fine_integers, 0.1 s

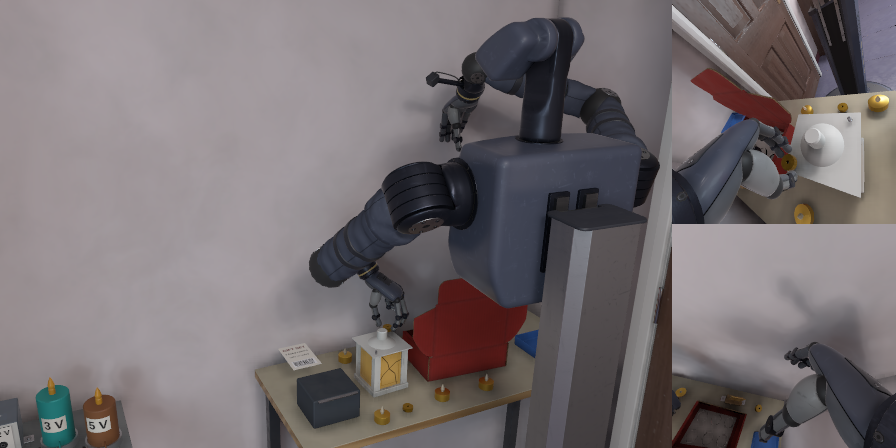R 551 -123 1378, 0 0 -100, 98 -20 0, 96, tips 15 -12 123, 21 106 124, 4 106 125, -13 107 122, -28 104 102. L 496 69 922, 1 0 -100, 68 74 0, 26, tips 15 -26 124, 24 -68 125, 6 -68 125, -10 -40 65, -21 -39 58. Camera -878 737 1721, 88 -34 -33, -36 -93 0
55145,-12343,137758,-24310,-19879,3,9600,1494,-1204,12306,2112,10565,12424,395,10633,12532,-1255,10668,12163,-2813,10436,10223,49635,6931,92223,11405,29186,26,2650,1471,-2623,12411,2392,-6757,12537,643,-6789,12532,-985,-4030,6491,-2142,-3922,5812

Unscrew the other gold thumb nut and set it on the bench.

55099,-12416,137773,-24299,-19875,-3,9600,1492,-1200,12307,2113,10562,12425,393,10631,12533,-1256,10666,12164,-2814,10435,10224,49639,6791,91695,17418,26170,47,2654,1479,-2591,12414,2383,-6681,12520,645,-6797,12529,-986,-4045,6626,-2134,-3940,5971
